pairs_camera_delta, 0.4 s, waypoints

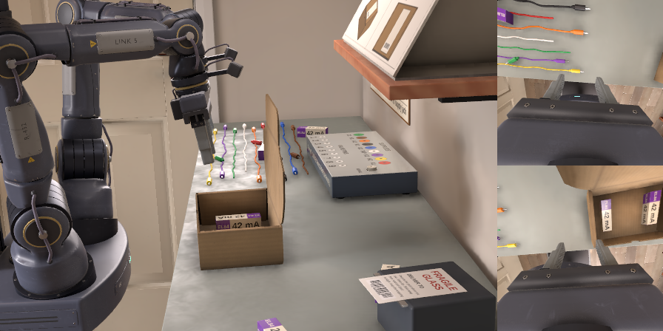R -76 -24 1438, 22 94 26, 1 26 -97, 60. L -89 -83 1659, 22 94 26, 1 26 -96, 60. Base. Camera 483, -5 -96 -26

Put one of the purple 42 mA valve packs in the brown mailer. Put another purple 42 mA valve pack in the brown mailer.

R: position x=+0 y=+0 z=+0 rotation rx=+0.1 ry=+0.0 rz=+0.0 | L: position x=+0 y=+0 z=+0 rotation rx=+0.1 ry=+0.0 rz=+0.0 | base forward=-1 left=+118 turn_left=+0.1
